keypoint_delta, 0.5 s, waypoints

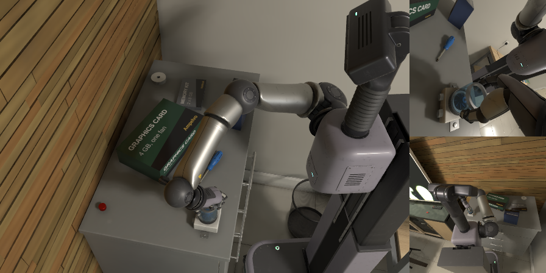R 16 966 554, -1 100 0, 84 1 54, 50, tips 14 8 105, 20 71 105, 6 70 105, -8 37 47. Base. Camera 1048, 0 76 65, 100 -1 0

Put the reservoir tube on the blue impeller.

R497500501513501568491500435t499507500i499496500m500496499r500500500 B500500500
